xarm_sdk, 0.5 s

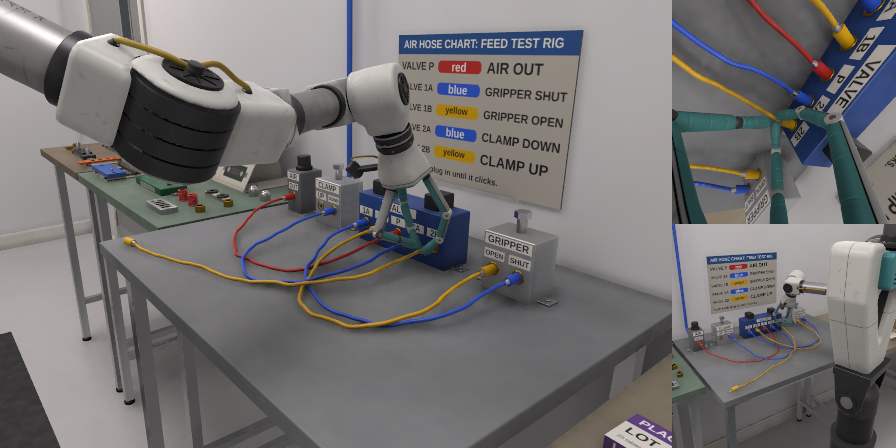R 688 -513 896, 39 -9 -92, 89 -21 40, 23, tips 0 -27 168, 8 -11 193, -7 -11 193. Base. Camera -113 -936 1227, 75 58 -31, 61 -79 -1
arm.set_servo_cartesian([688.3, -512.5, 895.6, 156.4, 0.0, 76.8])
arm.set_gripper_position(111)
arm.move_thumb(0.0, -26.7, 167.6)
arm.move_index(8.2, -10.8, 193.2)
arm.move_middle(-7.1, -11.1, 192.8)
base.move(0.0, 0.0, 0.0)

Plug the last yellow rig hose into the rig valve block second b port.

arm.set_servo_cartesian([684.3, -511.6, 895.4, 156.0, 0.0, 76.8])
arm.set_gripper_position(122)
arm.move_thumb(0.0, -27.0, 167.4)
arm.move_index(-13.8, -5.0, 186.1)
arm.move_middle(14.9, -4.3, 185.8)
base.move(-0.1, 0.0, 0.0)
